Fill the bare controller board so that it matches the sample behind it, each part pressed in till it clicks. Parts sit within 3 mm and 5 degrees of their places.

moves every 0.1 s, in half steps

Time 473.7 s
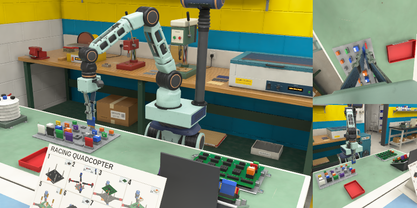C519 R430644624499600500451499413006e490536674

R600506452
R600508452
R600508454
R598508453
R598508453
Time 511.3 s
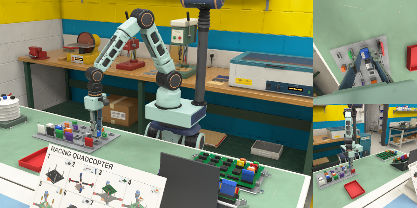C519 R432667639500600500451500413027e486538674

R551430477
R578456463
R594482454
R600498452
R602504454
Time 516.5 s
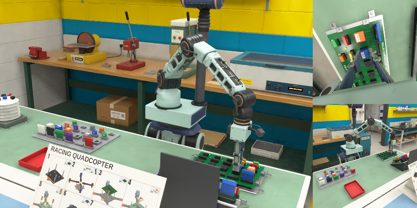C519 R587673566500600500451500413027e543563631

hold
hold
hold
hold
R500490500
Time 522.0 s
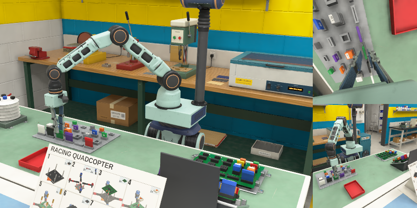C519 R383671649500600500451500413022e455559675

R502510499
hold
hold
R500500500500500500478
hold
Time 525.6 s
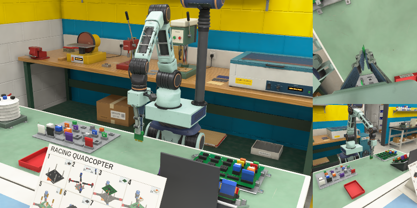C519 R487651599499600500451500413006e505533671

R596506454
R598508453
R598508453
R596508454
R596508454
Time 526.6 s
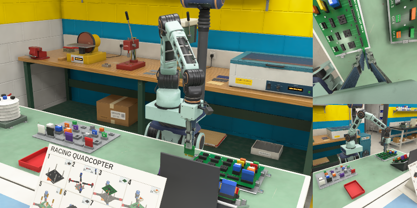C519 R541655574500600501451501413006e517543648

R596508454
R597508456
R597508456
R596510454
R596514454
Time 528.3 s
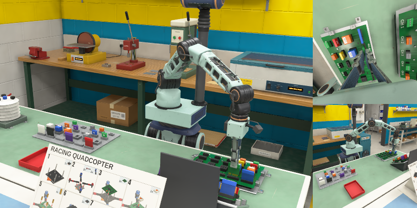C519 R581666555500600500452500413006e539567626

R500512500
R500516500
R500520500
R500526500
R500532500
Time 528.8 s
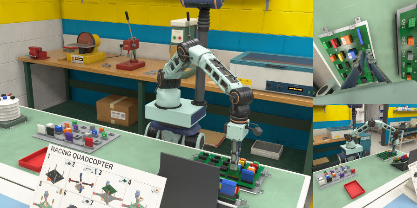C519 R581668554500600500451500413006e539568625

R500530500
hold
R500510500
R500500500
R500498500
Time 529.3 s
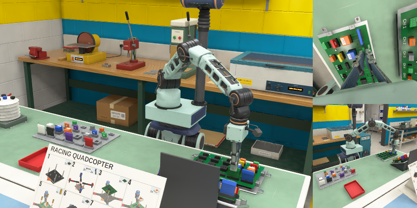C519 R581669554500600500451500413006e539568625

hold
hold
R500498500501500502516
hold
hold
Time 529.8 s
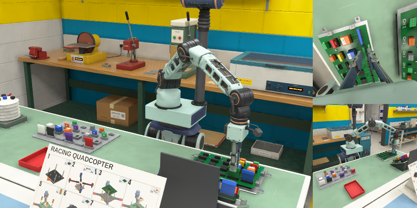C519 R581668554500600500451500413022e539568625

hold
R500490500
R498472501
R482460509
R452462520
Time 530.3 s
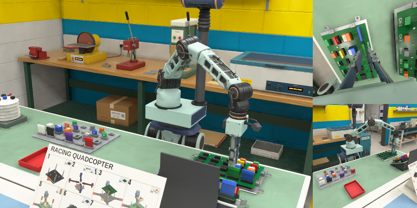C519 R578662556500600500451500413022e538565627

R425472532
R411486542
R406496546
R406500546
R405500548500500500506
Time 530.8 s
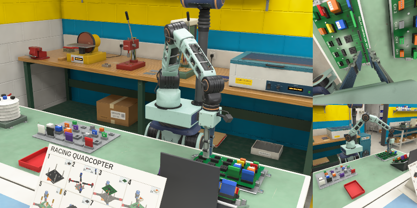C519 R553660567500600500451500413022e524550638

R406500552
R409500553e471466547
R411502552503500501500
R409502553
R408500556
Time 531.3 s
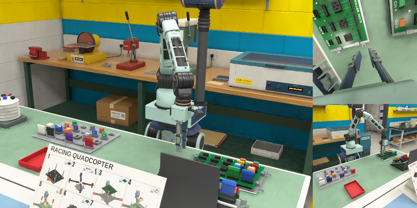C519 R527660582500600499451500413028e514540652

R410500557
R413502558
R412502561
R414500562
R415500564
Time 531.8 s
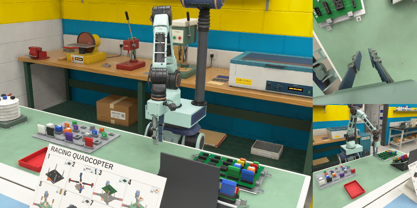C519 R503660599500600499451500413028e508535666

R415502564
R414502566
R416500567
R418500567
R419502569
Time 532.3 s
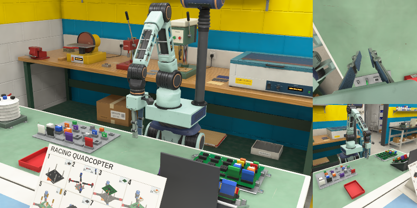C519 R480660617500600499451499413028e506531677

R419502570
R421500570
R422500572
R422500572
R423500573
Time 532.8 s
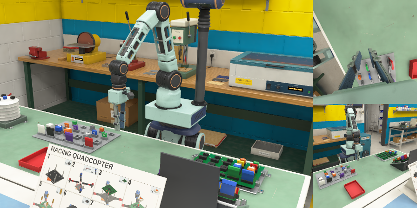C519 R458660637500600499451499413028e503531683

R425502575
R426502577
R426500577
R428500576
R429502578502500499500
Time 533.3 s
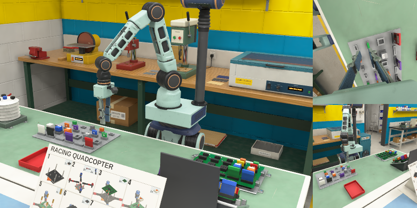C519 R437661659500600500451500413028e497531687

R429502578
R429504580
R436510575
R444516568
R460522549
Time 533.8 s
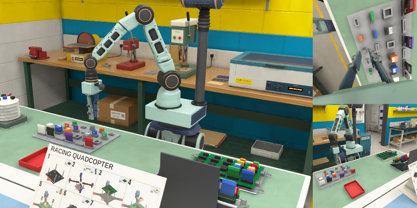C519 R420663679501600500451500413028e486535689

R477526525
R492520507
R498508501
hold
R500500500
hold
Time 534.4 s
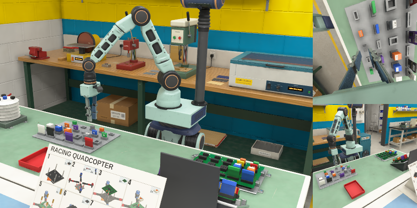C519 R418667681500600500451500413028e482537689

R500510500
R499530498
R499542498
R499544498
R502536499498500501500
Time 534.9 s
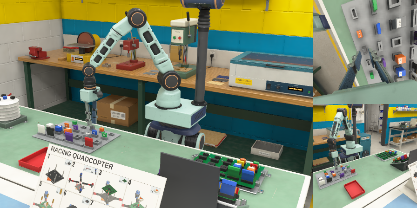C519 R418675681500600501451501413028e477539688

R502524499
R500512500
R500504500
hold
hold
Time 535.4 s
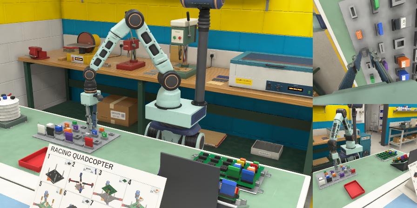C519 R418678681500600500451500413028e474541688

R498500501500500500472
hold
R500500500
hold
hold
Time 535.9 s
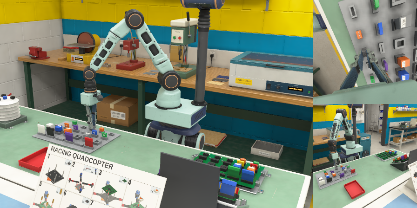C519 R418678681500600500451500413013e474541688

hold
hold
hold
R500480500
R501458497
R515442482
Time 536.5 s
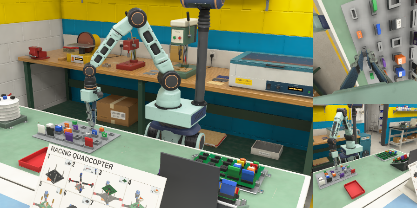C519 R419672680500600500451499413013e477539689

R528442462
R548458440
R561480424
R569494417
R570498419
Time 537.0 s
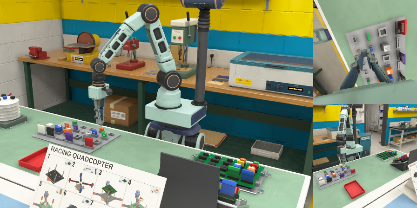C519 R434664661499600500451500413013e491533686

R573500420
R576500423
R578500424500500500500
R580500428
R582502429
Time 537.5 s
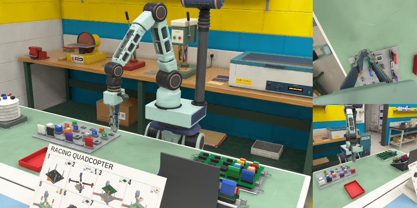C519 R455664640499600501451500413013e500531682

R584502433
R587500436
R588500438
R590500439
R589500441
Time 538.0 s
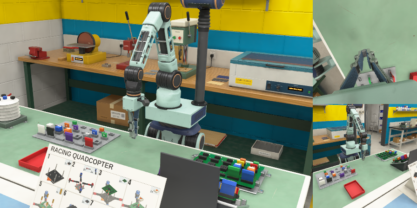C519 R479664623499600500451500413013e505531678

R592500444
R596502447
R595502450
R596500454
R598500455
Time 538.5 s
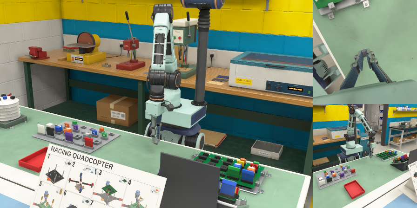C519 R506664609499600500451500413013e510532672

R600500459
R601500461
R600500465
R603500466
R604500470
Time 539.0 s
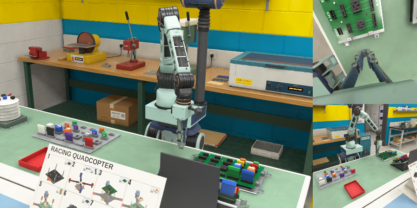C519 R534665598500600500451500413013e516535662

R604500474
R606502476e541516468
R606502480
R607500484
R606502486
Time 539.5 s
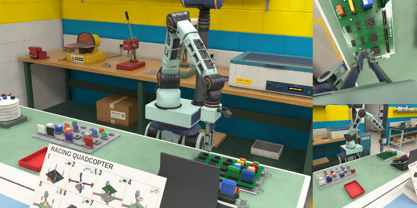C519 R563665593500600501451500413013e527540653

R605506489
R595512492
R580516496
R551522498
R523524500
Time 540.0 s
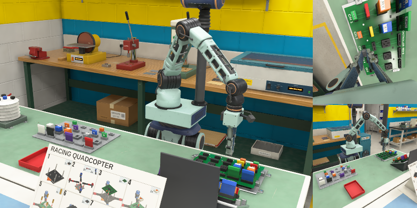C519 R584669591500600500451500413013e538547645

R506516500
hold
hold
hold
R499504498
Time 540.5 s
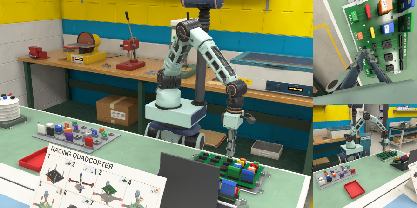C519 R584671591500600500451500413013e538548644

R499510498
R499514498
R500514500
R500516500
R499518498
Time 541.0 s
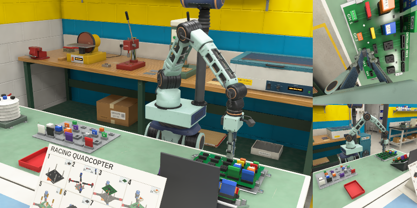C519 R584673591500600500451500413013e539549643

R497524499
R499530498
hold
hold
R499508498
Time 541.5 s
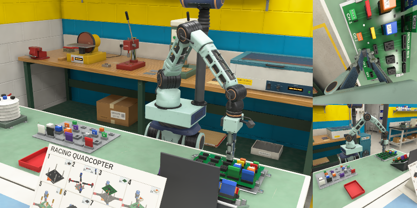C519 R584675591501600500451500413013e539550642

R499500498
R499498498
hold
hold
R499498498498500501515
hold
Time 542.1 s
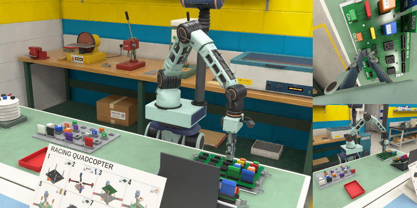C519 R584675591500600500451500413020e539550643

R500500500501500502500
hold
R501490502
R500470500
R492450501
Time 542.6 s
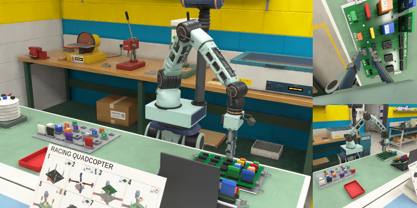C519 R584670591500600500451500413028e539549644

R477434502
R453438505
R424458509
R402480513
R395494516
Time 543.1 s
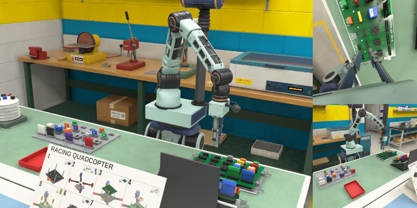C519 R565659593500600500451500413028e529540654

R395500516500500500495
R396502519
R395502522
R398502525
R399502527
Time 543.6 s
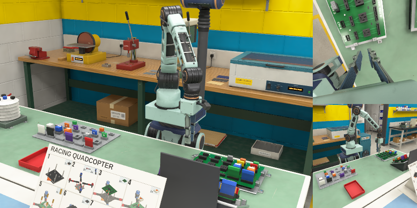C519 R540659598501600499451500413023e519534665

R398502529
R399502531
R399502533
R400500535
R401500537
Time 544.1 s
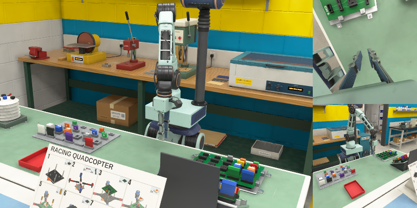C519 R509659608500600499451499413023e513531674

R402502541
R405502542
R405502544
R403500544
R405502548
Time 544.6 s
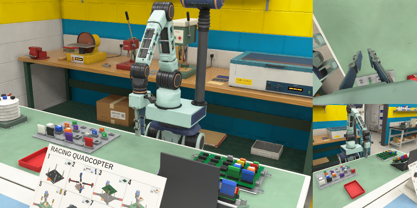C519 R482660620500600499451499413023e509530680

R407502549
R408502551
R409502553
R412502556
R412500556
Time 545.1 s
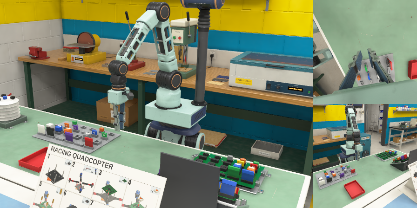C519 R457660635500600499451499413023e503531682

R411500559
R414502562
R416504561
R417504563
R422508561
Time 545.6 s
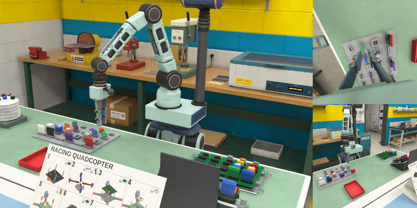C519 R433661653500600499451499413023e494533683

R433516555500502500500
R451522540
R474526522
R492520507
hold
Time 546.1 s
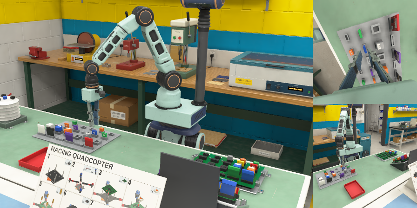C519 R424667660500600499450500413023e485536682

hold
hold
hold
R502518499500498500500
R502534499
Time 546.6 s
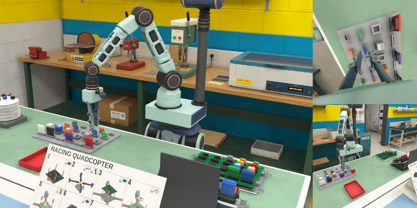C519 R425669660500600500451500413023e484537682

R500540500500498500500
R500534500
R500524500
R500516500
hold
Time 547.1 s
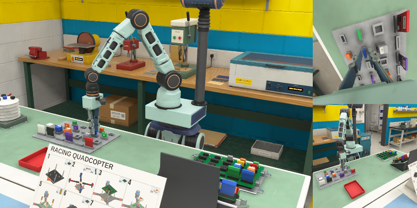C519 R425676660500600500452500413023e479540680

R500502500
R500500500500500500477
hold
hold
hold
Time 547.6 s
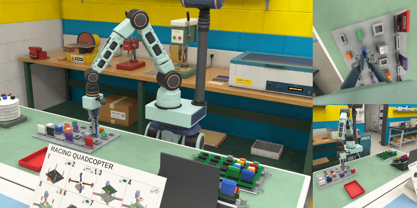C519 R425676660500600500452500413008e479540679

hold
hold
hold
hold
R500480500
R500458500
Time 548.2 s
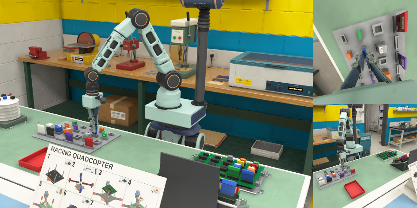C519 R425673660500600500451499413007e480539680

R505430496
R514414491
R537424473502500499500
R560450454
R577476442
